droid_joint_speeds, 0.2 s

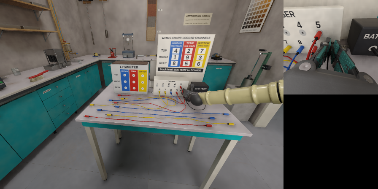R joints 125 40 38 101 11 39 137, 981 -266 913, 96 6 -27, -3 -95 -30, 12. Torso joints 442. Base. Camera 141 8 1318, 88 9 -47, 10 -99 0

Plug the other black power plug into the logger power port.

[-0.07, -0.01, 0.05, -0.07, -0.08, -0.01, 0.03, 1.00, 0.000, 0.000, 0.000, 0.00]
